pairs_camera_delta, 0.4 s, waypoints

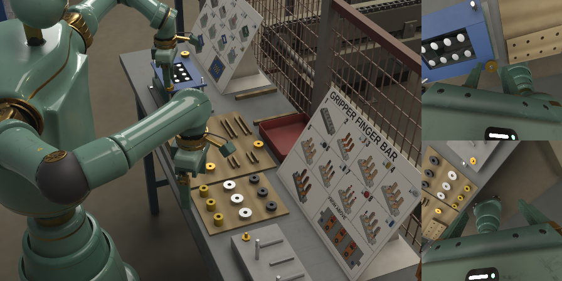R -37 100 1221, 2 80 61, -26 59 -77, 110. L -132 -193 1737, 3 80 60, -14 60 -79, 42. Base. Camera 1041, -2 -79 -61

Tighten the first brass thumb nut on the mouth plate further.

R: position x=+0 y=+0 z=+0 | L: position x=-1 y=+6 z=+6 rotation rx=-0.1 ry=+0.1 rz=+0.1 | base forward=+0 left=+0 turn_left=+0.0
